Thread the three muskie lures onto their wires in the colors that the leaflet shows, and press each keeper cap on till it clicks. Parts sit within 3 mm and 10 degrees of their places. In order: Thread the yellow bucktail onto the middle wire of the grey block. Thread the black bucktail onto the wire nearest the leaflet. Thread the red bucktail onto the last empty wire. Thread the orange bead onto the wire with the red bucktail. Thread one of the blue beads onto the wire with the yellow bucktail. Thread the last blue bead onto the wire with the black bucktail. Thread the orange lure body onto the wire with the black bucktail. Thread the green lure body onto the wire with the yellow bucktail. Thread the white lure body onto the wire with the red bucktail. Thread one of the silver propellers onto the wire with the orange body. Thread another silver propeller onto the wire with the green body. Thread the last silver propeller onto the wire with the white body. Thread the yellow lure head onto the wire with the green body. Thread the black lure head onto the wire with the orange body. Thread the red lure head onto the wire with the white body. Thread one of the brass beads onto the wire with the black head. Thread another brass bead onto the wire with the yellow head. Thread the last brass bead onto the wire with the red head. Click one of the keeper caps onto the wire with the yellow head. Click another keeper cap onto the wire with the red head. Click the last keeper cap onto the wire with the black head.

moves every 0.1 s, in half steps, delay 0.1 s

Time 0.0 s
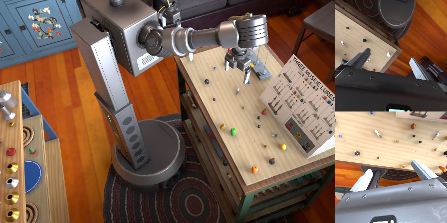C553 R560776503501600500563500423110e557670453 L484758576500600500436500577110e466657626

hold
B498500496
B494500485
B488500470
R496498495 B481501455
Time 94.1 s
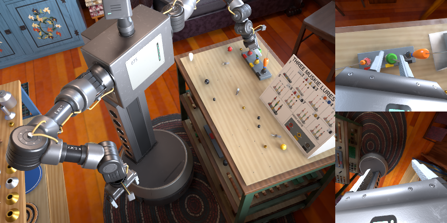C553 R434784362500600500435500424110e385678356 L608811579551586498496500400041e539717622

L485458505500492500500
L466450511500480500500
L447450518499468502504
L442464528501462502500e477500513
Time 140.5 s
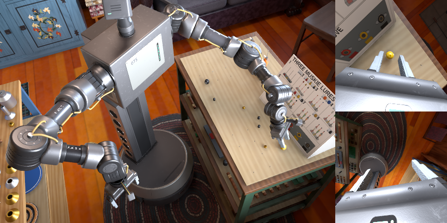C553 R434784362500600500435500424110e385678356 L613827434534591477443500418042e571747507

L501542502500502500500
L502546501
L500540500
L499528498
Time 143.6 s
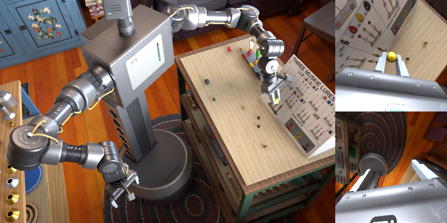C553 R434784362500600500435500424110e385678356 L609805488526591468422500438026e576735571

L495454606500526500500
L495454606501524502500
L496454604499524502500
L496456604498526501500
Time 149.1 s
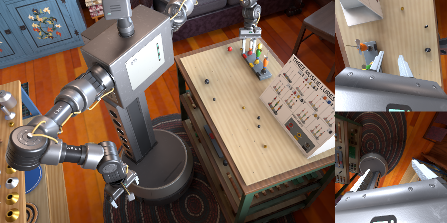C553 R434784362500600500435500424110e385678356 L582796560496591460401501510037e539703621

L403538463500506500500
L403538463500506500500
L403538463499508502500
L407540468499508502500
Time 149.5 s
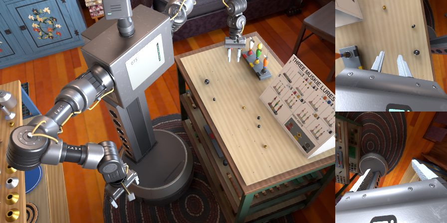C553 R434784362500600500435500424110e385678356 L561804552494591460401500515037e538702622

L413540474500506500500
L422538484500504500500
L433534493
L440534502
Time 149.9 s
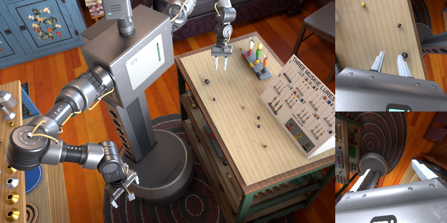C553 R434784362500600500435500424110e385678356 L545812549493591460402500518037e541705620

L444536507
L444538509
L447538510
L461538510
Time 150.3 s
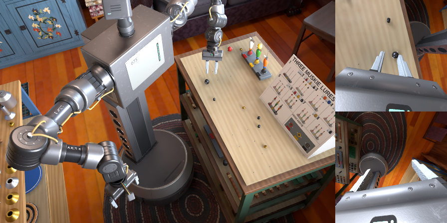C553 R434784362500600500435500424110e385678356 L533820551493591460402500518037e543708619

L476536505
L490526501
L498514501
hold
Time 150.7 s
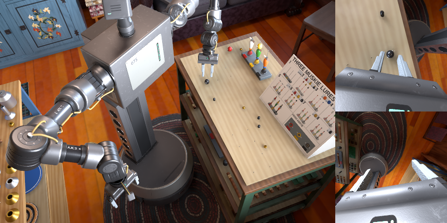C553 R434784362500600500435500424110e385678356 L530826551493591460402500518037e546712617

L500502500
hold
hold
L499500498502508499506
L499502498503518497500
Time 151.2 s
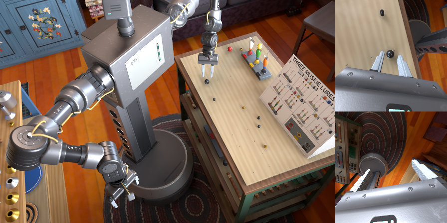C553 R434784362500600500435500424110e385678356 L530826551493591460402500519037e546713617

L498504499505526496500
L498504499507532496500
L497506497508534498500
L499508496508534498500
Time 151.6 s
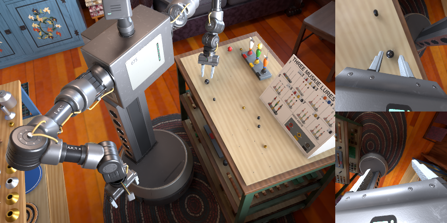C553 R434784362500600500435500424110e385678356 L530827551488593466407502538043e548715616

L499512498508536498500
L499516498509536495500
L499524496509534495500
L499532496508532498500
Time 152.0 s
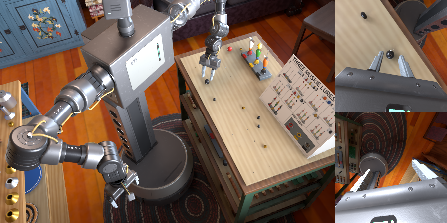C553 R434784362500600500435500424110e385678356 L529829550483595475420501560043e552720612

L499538498506522498500
L498536501502510499500
L499524502
L499512502
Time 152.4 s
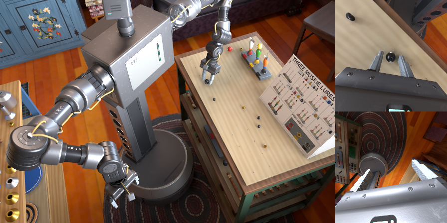C553 R434784362500600500435500424110e385678356 L529837550480596480429500570043e556726608

L500504500
hold
hold
L500500500500500500480
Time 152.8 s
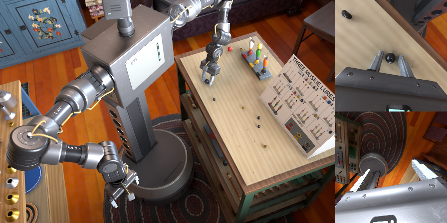C553 R434784362500600500435500424110e385678356 L529838550481596480429500570043e556727607

hold
hold
hold
hold
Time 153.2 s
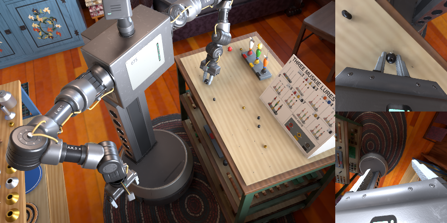C553 R434784362500600500435500424110e385678356 L529838550481596480429500570027e556727607

hold
L500500500500500500495
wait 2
L500492500
L500484500
L502470499
L507458496500496500500
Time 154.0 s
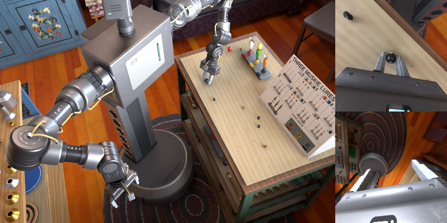C553 R434784362500600500435500424110e385678356 L529836550481596480429500570027e555725609

L521450481500482500500
L539450469500470500500
L549456462500464500500
L551464461500460500500
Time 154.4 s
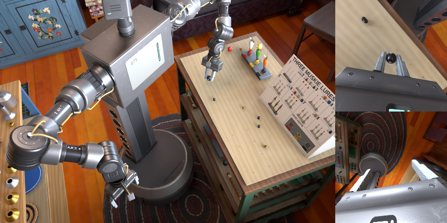C553 R434784362500600500435500424110e385678356 L535826546484596477419500559027e554720610

L549470462500460500500
L549472462500462500500
L550470464500462500500
L550470466500460500500
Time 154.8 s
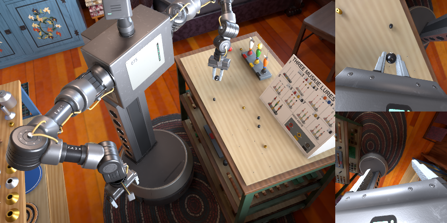C553 R434784362500600500435500424110e385678356 L545819538491596474406500534027e556720609

L551472468500460500500
L549472470500460500500
L549472475500460500500
L548472479500462500500
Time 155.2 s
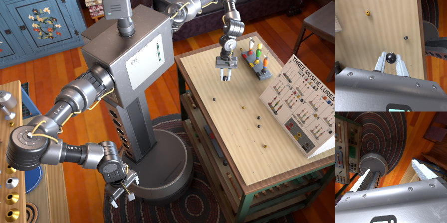C553 R434784362500600500435500424110e385678356 L555813531498596472400500505027e558720606

L549472481500462500500
L549472483500460500500
L548472487501460498500e517494487
L548472492501460498500
